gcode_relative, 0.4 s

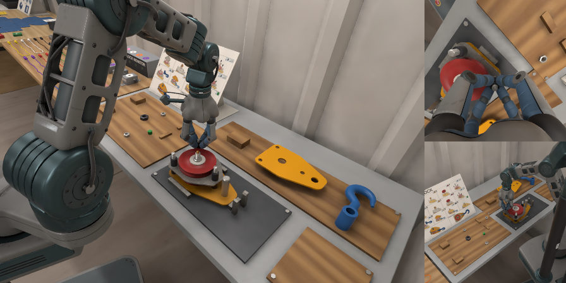R 504 93 82, 0 0 -100, 95 31 -1, 14, tips 0 -17 156, 15 0 157, 0 16 156, -17 0 156. Base. Camera 252 -461 540, 38 70 -60, 90 -44 5

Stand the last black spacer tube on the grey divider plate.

G91 G1 X0.0 Y0.0 Z2.4 A0.0 B0.0 C0.0 S16.4
M100 (thumb) 0.0 -8.1 3.2
M100 (index) 12.2 1.0 5.1
M100 (middle) 1.0 12.2 5.5
M100 (ring) -13.2 1.0 5.8
